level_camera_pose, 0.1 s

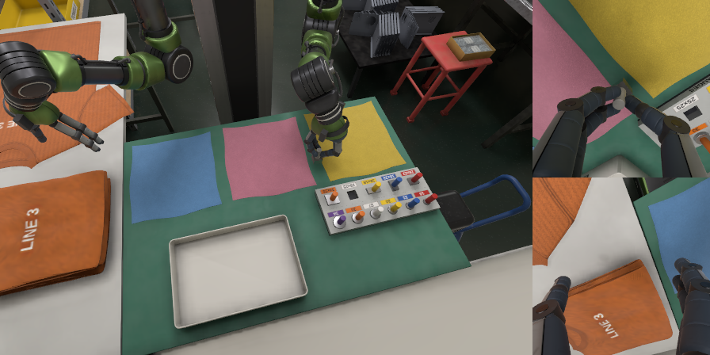R -503 559 395, 0 100 0, 99 0 -12, 126, tips 0 -75 146, 12 74 147, -12 74 147. L 153 632 411, -3 100 2, 83 3 -55, 2, tips 0 11 144, 12 -9 146, -12 -7 146. Base. Camera 707, 0 89 46, 100 0 0
R374640349500600500599500488126t500500500i500500500m500500500 L538658353497600502583503445002t500500500i500500500m500500500 B500500500

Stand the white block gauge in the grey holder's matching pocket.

L540649350497600502583503445000t500488495i500511495m500510496
